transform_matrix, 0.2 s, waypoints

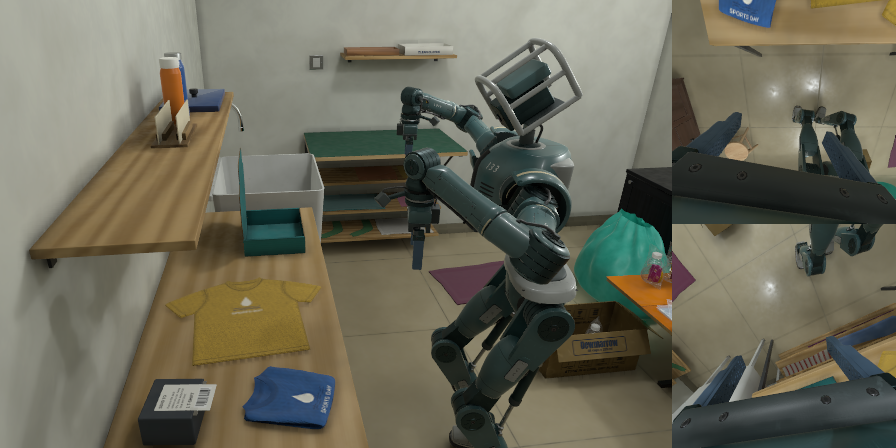R 333 -358 325, 1 0 -100, 0 100 0, 110. L 329 361 319, -1 0 -100, 0 -100 0, 110. Base. Camera 403 1417 866, 9 -90 -42, -99 -11 0
right matrix: -1.000 0.000 0.008 0.333 0.000 1.000 0.002 -0.358 -0.008 0.002 -1.000 0.325; gripper: 0.110
left matrix: 1.000 0.000 -0.007 0.329 0.000 -1.000 0.004 0.361 -0.007 -0.004 -1.000 0.319; gripper: 0.110
base: 0.000 0.000 0.000

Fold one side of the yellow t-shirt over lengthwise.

right matrix: -1.000 -0.001 0.008 0.333 0.000 1.000 0.002 -0.358 -0.008 0.002 -1.000 0.325
left matrix: 1.000 0.000 -0.007 0.329 0.000 -1.000 0.004 0.361 -0.007 -0.004 -1.000 0.320
base: 0.008 0.002 0.008
